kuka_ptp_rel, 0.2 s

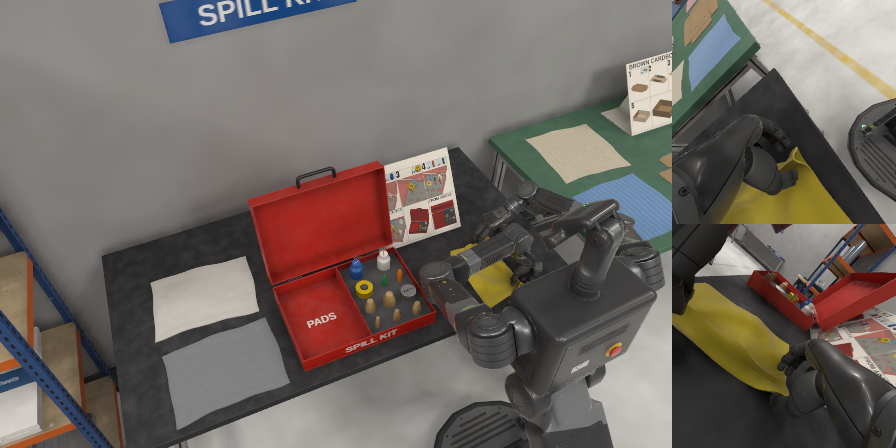R joints 55 39 -60 61 117 -69 -85, 523 -195 25, 2 27 -96, 6 96 27, 35, tips 15 22 125, 24 72 125, 6 71 126, -10 40 66, -22 39 59. L joints 64 -7 -87 81 65 -71 -7, 324 -184 26, 2 28 -96, 6 96 28, 34, tips 15 -22 124, 24 -72 126, 7 -71 126, -10 -40 66, -21 -39 60. Torso joints 328. Base. Camera -475 782 1484, 65 -27 -71, -43 -90 -5

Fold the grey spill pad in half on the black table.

R: PTP_REL {A1 -0.13, A2 0.85, A3 0.53, A4 -0.30, A5 0.34, A6 -0.99, A7 -0.75}
R: GRIP(35.1)
L: PTP_REL {A1 0.10, A2 -1.84, A3 0.14, A4 -1.95, A5 0.04, A6 -0.06, A7 -0.17}
L: GRIP(34.2)
